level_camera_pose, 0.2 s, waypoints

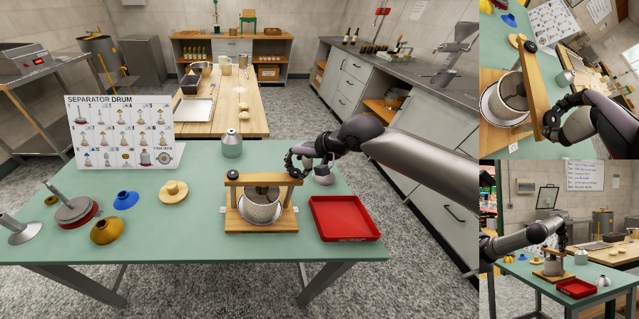R 159 362 357, 0 100 0, -56 0 83, 28, tips 14 19 105, 20 59 106, 6 59 105, -8 34 49. Base. Camera 554, 0 67 75, 100 0 0
R540590339500600500444500583028t500500500i500500500m500500500r500500500 B500500500

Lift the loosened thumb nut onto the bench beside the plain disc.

R540590339500600500438499579013t499511498i499493498m500495499
